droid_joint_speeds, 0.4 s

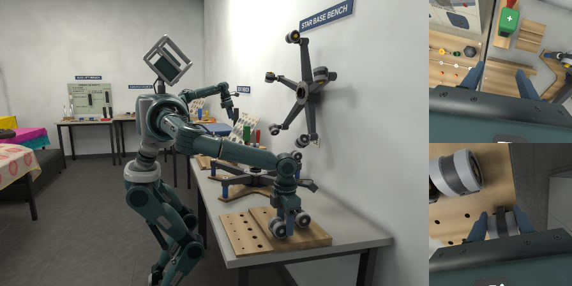R joints 66 82 -80 67 -87 74 -16, 394 -634 53, 5 -1 -100, 0 -100 1, 50. L joints 110 65 -92 106 -88 91 -139, 475 322 276, 28 0 -96, 0 -100 0, 64. Torso joints 344. Base. Camera 29 -1299 500, 19 95 -23, 98 -20 0

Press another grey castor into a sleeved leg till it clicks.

[0.02, 0.03, 0.02, 0.04, -0.01, 0.03, 0.01, 0.64, 0.00, 0.00, 0.00, 0.00, 0.00, 0.00, 0.00, 0.42, 0.000, 0.000, 0.000, 0.000]
